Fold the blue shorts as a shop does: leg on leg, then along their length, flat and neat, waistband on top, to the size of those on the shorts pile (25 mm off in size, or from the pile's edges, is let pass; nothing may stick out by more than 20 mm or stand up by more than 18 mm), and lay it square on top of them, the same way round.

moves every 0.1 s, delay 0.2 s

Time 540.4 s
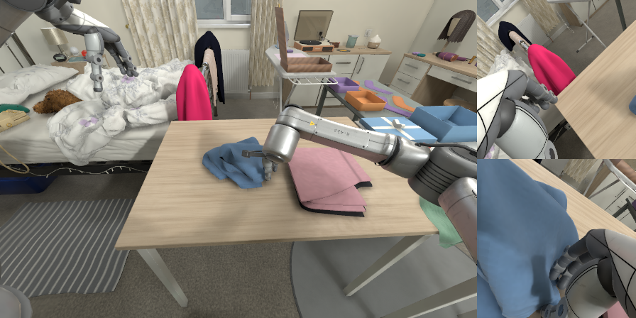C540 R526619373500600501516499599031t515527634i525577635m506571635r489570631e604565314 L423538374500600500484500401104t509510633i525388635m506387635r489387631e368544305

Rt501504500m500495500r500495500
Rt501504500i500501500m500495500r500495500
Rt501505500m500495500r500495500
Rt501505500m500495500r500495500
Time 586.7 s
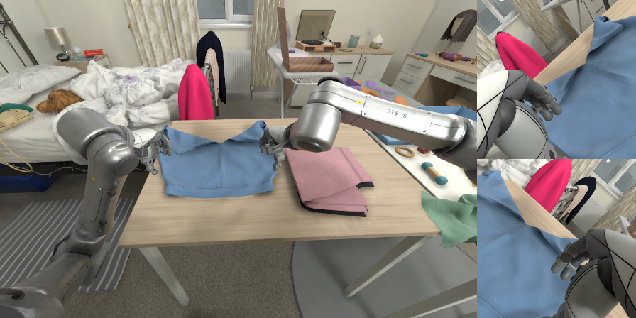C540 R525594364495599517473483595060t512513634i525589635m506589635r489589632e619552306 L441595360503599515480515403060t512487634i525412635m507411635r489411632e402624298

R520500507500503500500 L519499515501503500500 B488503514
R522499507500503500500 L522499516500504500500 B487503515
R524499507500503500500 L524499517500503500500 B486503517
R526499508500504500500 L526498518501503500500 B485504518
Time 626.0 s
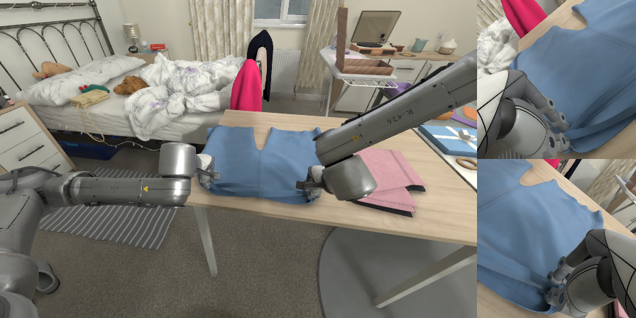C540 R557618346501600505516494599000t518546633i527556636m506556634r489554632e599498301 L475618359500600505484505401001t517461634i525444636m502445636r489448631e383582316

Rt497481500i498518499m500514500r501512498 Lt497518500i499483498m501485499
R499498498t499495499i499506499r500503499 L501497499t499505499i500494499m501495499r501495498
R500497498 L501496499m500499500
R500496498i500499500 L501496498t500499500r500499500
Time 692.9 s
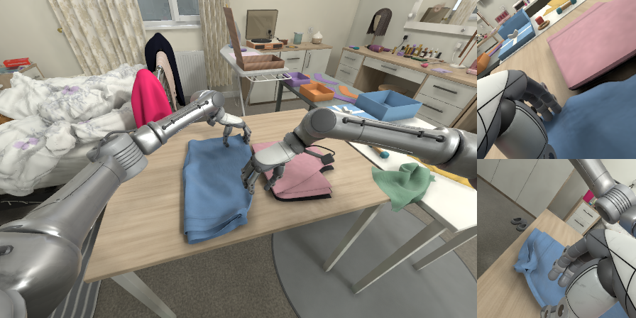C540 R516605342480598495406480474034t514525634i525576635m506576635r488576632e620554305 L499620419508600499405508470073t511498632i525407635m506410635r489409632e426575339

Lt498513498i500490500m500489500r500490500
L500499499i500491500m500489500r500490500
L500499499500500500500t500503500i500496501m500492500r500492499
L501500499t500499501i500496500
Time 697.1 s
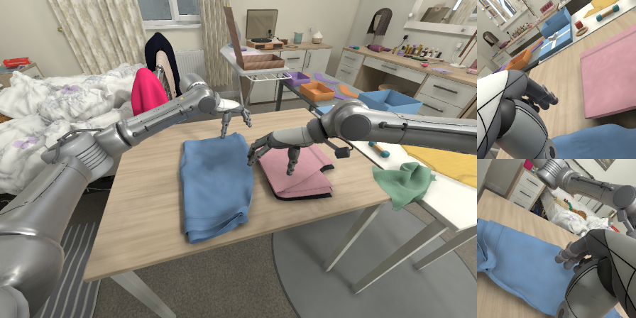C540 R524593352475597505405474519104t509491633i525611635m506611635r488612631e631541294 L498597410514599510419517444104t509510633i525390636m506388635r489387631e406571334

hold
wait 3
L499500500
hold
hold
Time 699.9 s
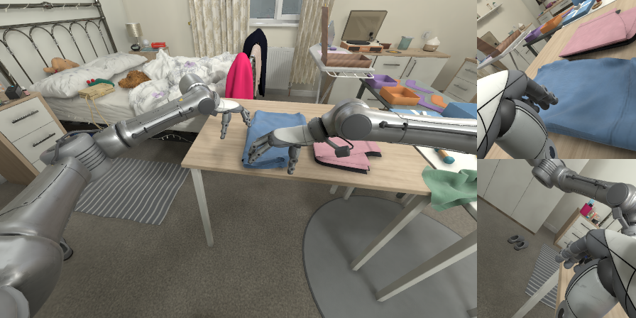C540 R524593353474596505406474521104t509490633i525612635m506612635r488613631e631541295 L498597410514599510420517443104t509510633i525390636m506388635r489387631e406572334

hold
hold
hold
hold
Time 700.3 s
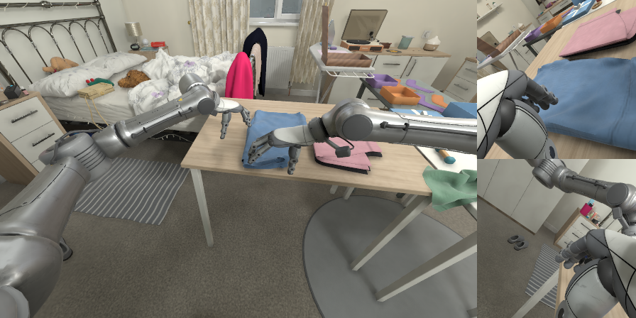C540 R524593353474596505406474521104t509490633i525612635m506612635r488613631e631541294 L498597409514599510420517443104t509510633i525390636m506388635r489387631e406572334

hold
R503499499501503501500 L499499496501499499500
R507500500501507501500 L498499494502497498500
R511501500501511502500 L497499491503495497500
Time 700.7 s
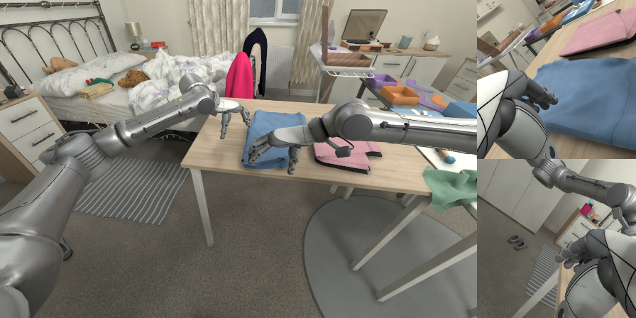C540 R524593353474596505406474521104t509490633i525612635m506612635r488613631e631541294 L498597409514599510420517443104t509510633i525390636m506388635r489387631e406572333

R513501501502514503500 L497499489503494497500
R515502502503516503500 L498501488503494497500
R514502503503516503500 L499500488504494496500
R513503504502516503500 L499500489504493496500
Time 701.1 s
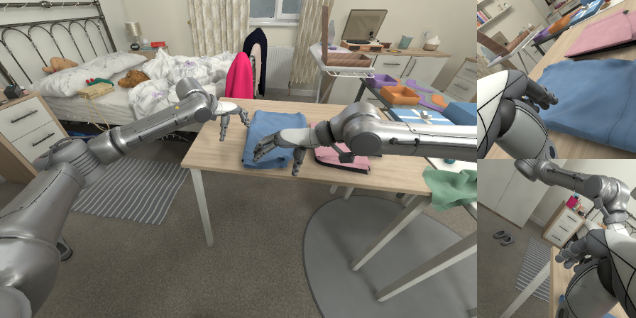C540 R528593354473596511411471534104t509490633i525612635m506612635r488613631e635539289 L497597406517598515424522438104t509510633i525390636m506388635r489387631e402575331

R512504506502516503500 L499501489504493496500
R511505507503516503500 L501501488504494496500
R511505509503516504500 L501501488504494496500
R510506510503516504500 L501501488503494496500
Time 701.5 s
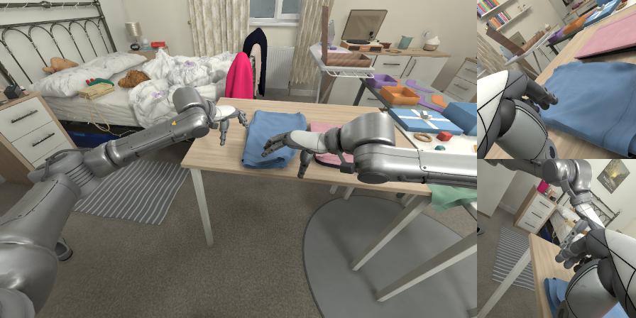C540 R534594356473594519420467551104t509490633i525612635m506612635r488613631e640548283 L496597403520596521431529433104t509510633i525390636m506388635r489387631e398581327

R509506511503516503500 L502501488503494496500
R507506512503516502500 L503501488504494496500
R506507513503515502500 L503502488504494497500e503517493
R505509514504515502500 L504505488504494497500e504518493
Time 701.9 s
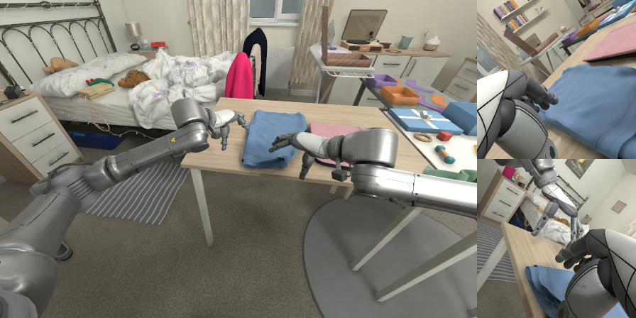C540 R539597361474592530438460568104t509490633i525612635m506612635r488613631e641564280 L497598398524593529441537429104t509510633i525390636m506388635r489387631e397589323

R506511515504516502500 L506509487504495497500
R506515516504516502500 L509514487504495497500
R505517518505516501500e482538504 L511517486504495497500
R504519520505516501500e479536506 L513521486504495498500
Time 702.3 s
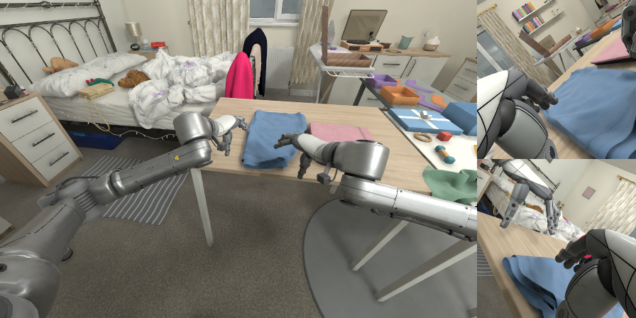C540 R541600368478589539456455578104t509490633i525612635m506612635r488613631e638578280 L499600393525590536449544426104t509510633i525390636m506388635r489387631e399597320

R503519520505515501500 L513521486504495498500
R502517517504513501500 L512518488504496498500
R502513512503509501500 L509513491503497498500
R501506506501505500500 L504506495
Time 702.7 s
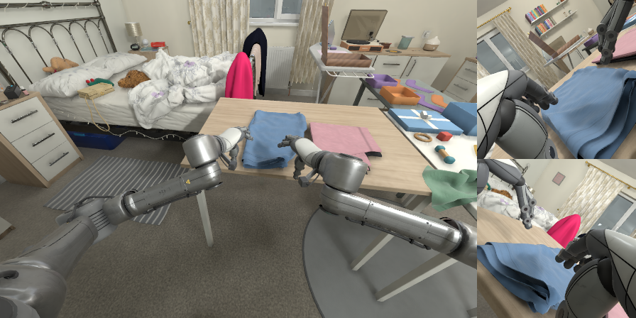C540 R544607375485587548474450582104t509490633i525612635m506612635r488613631e630593282 L504607389525587543455550426104t509510633i525390636m506388635r489387631e405610314

hold
R499499500
hold
hold
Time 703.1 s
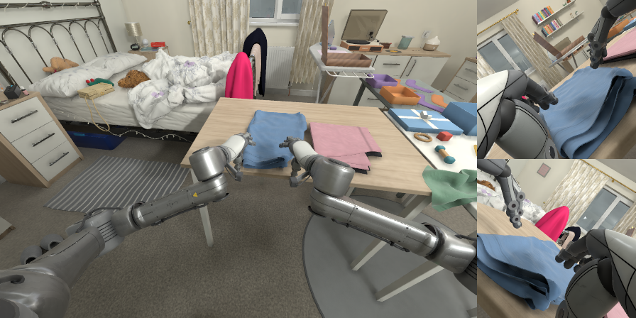C540 R545611380490585552484447584104t509490633i525612635m506612635r488613631e625599283 L507611386526585546459553426104t509510633i525390636m506388635r489387631e408616311

L500499499
R499502498 L500502498
R498508496 L500508496
R498515496 L499515496
R498520498 L499520497
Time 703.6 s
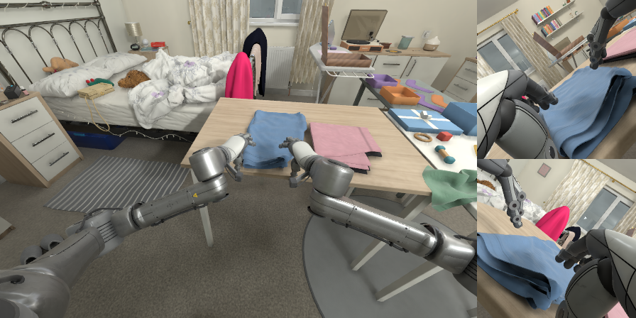C540 R544612380490585552484447583104t509490633i525612635m506612635r488613631e625599283 L507612386526585546459553426104t509510633i525390636m506388635r489387631e408616311

R499522499e496512493 L500522499
R500521499e496511494 L500521499
R500518499e496510494 L500518499
R500514499e496509495 L500515499
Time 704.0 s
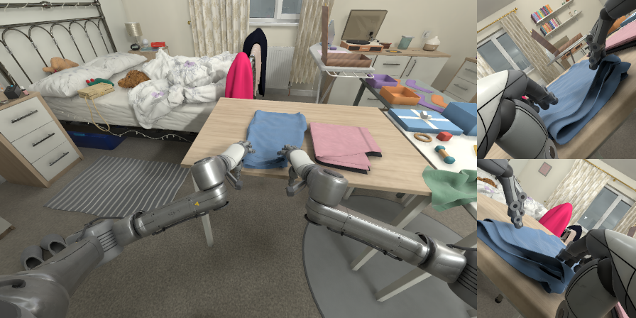C540 R544621379490585552483447583104t509490633i525612635m506612635r488613631e624604280 L507621385526585546459553426104t509510633i525390636m506388635r489387631e408620306

R500510499e497507497 L500511499
R500507499e498505498 L500507499
R500503500e499502500 L500503500
Re499501500 Li500498499
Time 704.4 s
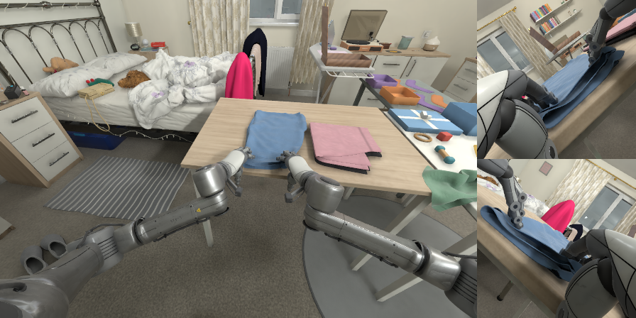C540 R544627379490585552483447583104t509490633i525613635m506613635r488613631e622608278 L507627385526585546459553426104t509510633i525389635m506387635r489386631e409623303

R500501499
Lt500501500i500498499r500501501
L499501499i501497499
R500500500500500500500 Li501496499r500502501
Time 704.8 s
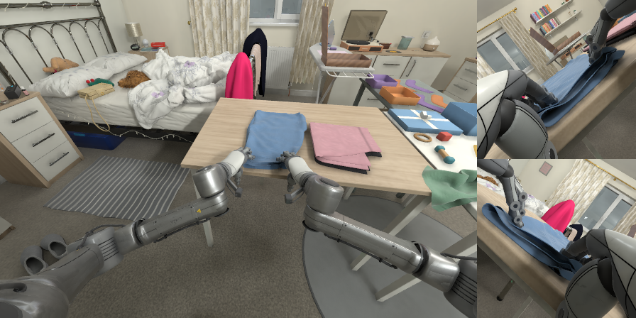C540 R544628379490585552484447583104t509490633i525613634m506613635r488613631e622609278 L507627385526584547459554426104t509509633i524390635m506387635r489386631e409624303

R499500499t501506500i500493501m500496500r500495500 Lt501495501i500501500m500504500r500504500
R498500497501500500500t501509501i500489501m500493500r500492500 L499500497501500500500t501491501i500506500m500507500r500508500
R497499496502500500500t502511500i500487501m500490500r500490500 L499500495t502489500i500510500m500510500r500510500
R496499495t502510500i500493501m500488500r500489500 L498500495501500499500t502490500i500512500m500512500r500511500
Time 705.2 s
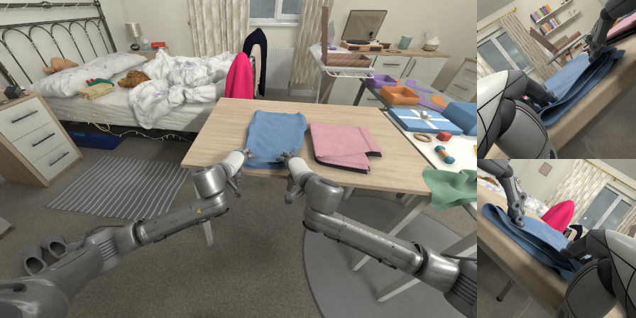C540 R544627379490585552484447583101t509494634i525611635m506612635r488610631e622609277 L507627385526584547459554426103t509507634i525388635m506388635r489388631e409624303

R496500495501500500500t502510500i500500501m500487500r500489500 L498500495501500499500t502490500i500513501m500513500r500511500
R496500495502500500500t502510500m500487500r500489500 L498500495501500499500t502490500i500514501m500513500r500511500
R496500495t502510500m500499500r500489501 L499501495501500499500t502490500i500508501m500503500r500512500
R497501495501500501500t500502500i499495500m500499500r500501501 L499501495t500497500i499505501m500502500r500504500
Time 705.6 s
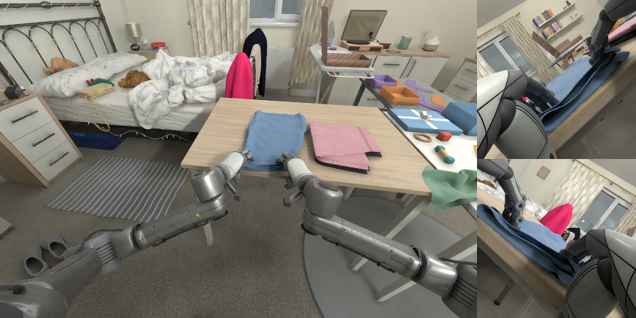C540 R542627378490583555484444581081t511507634i525606635m506602635r488597631e621611276 L506627384527583549460556428079t511493634i525398635m507398635r489401631e408625301

R497501495501500501500t500508500i499489501m500496500r500502500 L498501495501500500500t500486499i499512500m500506500r500503500
R496500495502500500500t500501501i500499500m500496501r500496500 L498501494501500499500t500499500i500501500m500504500r500503500
R496499495502500500500t500503500i500498499m500492500r500493500 L498500494501499499500t500499500m500507500r500505500
R496499495i500495499m500490500e499501499 L499500495501499499500m500509500r500505500
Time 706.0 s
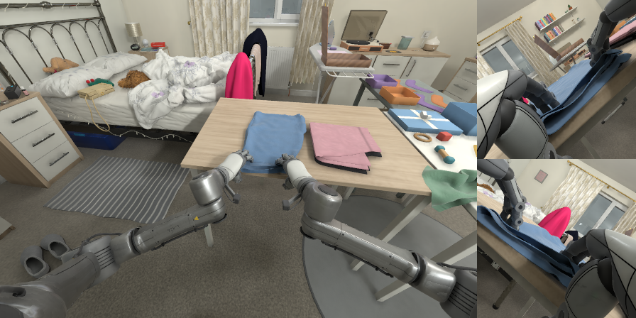C540 R541627376489581557484442580069t513515634i525602636m506600635r488596631e620613274 L506626382528581551460559429063t513482634i525403635m507402635r489407631e408627298

R496499495501500501500i500491500m500488500r500495500e500501499 L499500495m500512500
R496499495502500501500i500490500m500490500r500495500 L499499495501500499500t500489499i499509501m500503500r500499500
R496500494i500489500m501500500 L498500494501500499500t500501500i500503500m499500500r500501500
R496500495501500500500t500503500i500497501m500499500r501500500 L498499494501500499500t500502500i500504500r500504500
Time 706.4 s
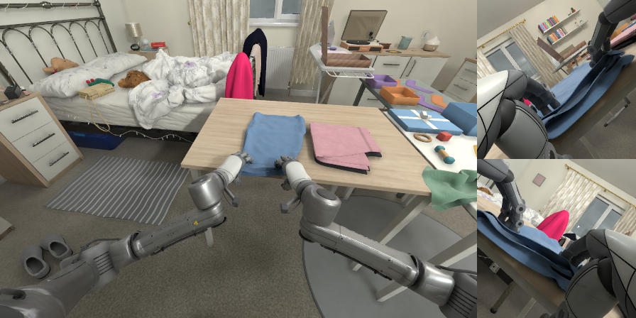C540 R540626375488580559485439578062t513516634i525596635m506593636r488589632e620614273 L505626380529580553462560430064t513484634i525401635m507406635r489410631e408628296

R496500495501500500500t501513498i500494500m500495499r501500500 L498499495502500499500i500506500
R496499495502500500500t500499500i500496500m500496500r500498500 L499498495i500505500
R496499494m500495500 L498498495501500500500i500505500e497500498
R496499493502499501500i500495500m500495500 L498499494502500499500i500505500e496500496
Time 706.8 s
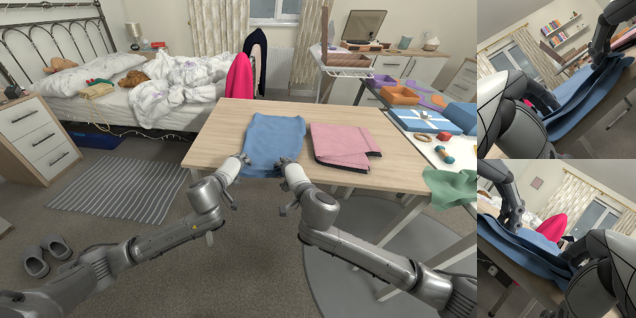C540 R539626373488578561485438577051t514523633i525591635m506591635r489588632e619616272 L505626378530578555462563432061t513483634i525407635m506405635r489412632e407630293

Ri500494500m500495500 L498500495i500505500e498502495
R499500497m500495500 Lt500498500i500502500m500501500r499500500
Ri500495500 L500499499t501484498i499509500m500505500r499500500
Ri500495500m500496499 L500499499t500501500i500501500m500501500r500501500
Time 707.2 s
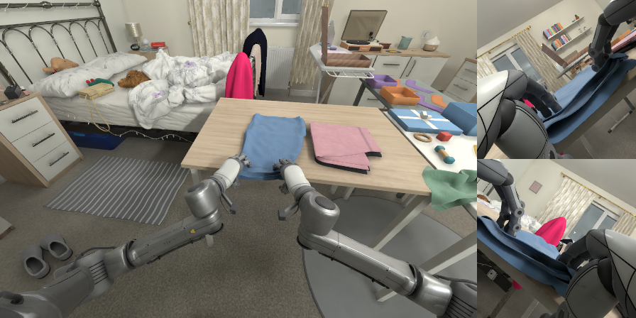C540 R538625371487577563485436575055t513516634i525588635m506588636r488586632e619618270 L504625376531576556463564433060t513484634i525410635m506406635r489413631e406631291

Li500503500m500503500
Ri500495500m500496499 Li500501500m500505500
Li500500499
Rm500496499 Lt500499500i500501500m500501500
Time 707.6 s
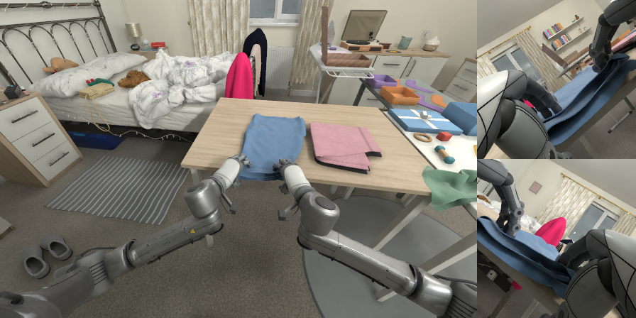C540 R538625371487576563485435575054t513516634i525587636m506587635r488586632e619618270 L504625376531576556463564433055t513481634i525411636m506408635r488413632e406631291

Ri500495499 Lt501487498i499507499m500503499r500502500
R499500498t500503500i500498500m500496500r500496500 Lt500498500i500504500m501504500r500503500
R499500497501500500500t501504500i500499500m500495500r500495500 L500499497501500500500t500498501i500505500m501505500r500505500
R499500497502500500500t501504500i499500500r500495500 L500499496502500499500t500500501i500505500m500505500r500505500
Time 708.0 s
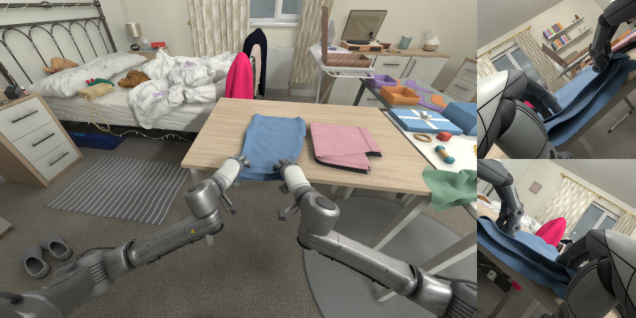C540 R538625371487576563485435575053t513516634i525586635m506586635r488586632e619618270 L504625376531576556463564433049t514477633i525413635m506411635r489414632e406631291

R498499497502500500500t501504500i500499500m500495500r500494500 L501499497502500499500m500505500r500505500
R498499498502500500500t501504500m500495500r500494500 L500499498502500499500t501496500i500505500m500505500r500506500
R499499499503500500500m500495500r500494500 L500499498502500499500i500505500m500505500r500506500
R499498499503500501500t500503501m500494500r500494499 L501498499503500498500t501497500m500506500r500506500
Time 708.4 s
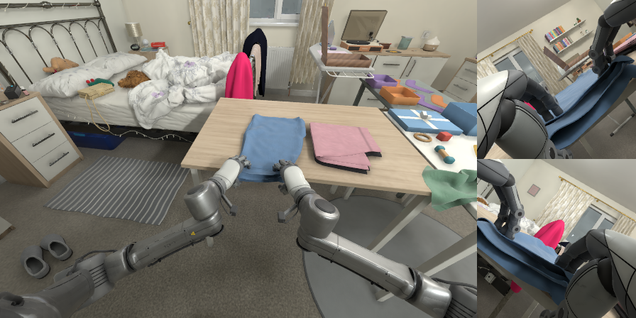C540 R537625370487575565485433573047t514521634i525586636m506583636r488580632e618619269 L504625376532575558464567435045t514477634i525416635m506416636r489420632e407632289

R499498499502500501500t500503501i500501500m500494500r500494499 Lt501497500i500505500m500506500r500506499
R499498500502500501500t501504500m500494499r500494500 L501499499502500499500t501497500i500505500m500506499r500507499
R499498500503500500500t501506500m500493499r500495500 L501498499502500499500t501497500i500505500m500506499
R499498500503500500500r500495500 L500498500503500498500t501496500i500505500m500506499r500505500
